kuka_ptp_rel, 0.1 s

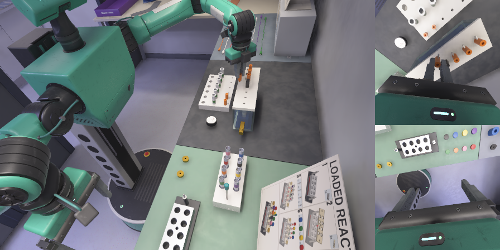R joints 11 95 18 119 -70 112 -147, 381 -480 321, 0 0 -100, 0 -100 0, 110. L joints 101 43 -93 99 -82 92 6, 599 214 203, 0 0 -100, 76 65 0, 14. Torso joints 630. Base. Camera 680 -546 748, -30 61 -74, 95 28 -15

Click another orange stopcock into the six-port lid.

L: PTP_REL {A1 0.18, A2 -1.01, A3 -0.12, A4 -1.04, A5 0.25, A6 0.02, A7 7.12}
L: GRIP(0.0)
